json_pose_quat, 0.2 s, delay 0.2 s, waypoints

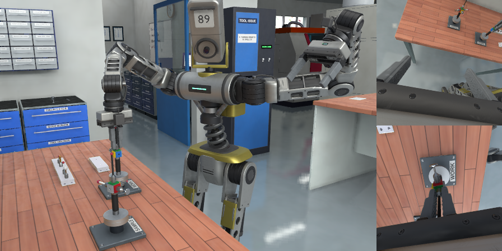R 501 -51 168, 0 0 -100, -98 21 0, 12. L 239 491 400, 61 -29 -74, -37 -93 6, 110. Base. Camera 1138 839 486, -73 -64 -23, -66 75 -1
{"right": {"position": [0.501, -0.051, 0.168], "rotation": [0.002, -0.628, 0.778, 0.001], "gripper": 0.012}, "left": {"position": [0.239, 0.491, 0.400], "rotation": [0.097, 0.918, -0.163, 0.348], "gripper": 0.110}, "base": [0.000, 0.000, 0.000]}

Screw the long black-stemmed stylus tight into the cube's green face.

{"right": {"position": [0.501, -0.051, 0.169], "rotation": [0.002, -0.525, 0.851, -0.001], "gripper": 0.021}, "left": {"position": [0.240, 0.491, 0.400]}}
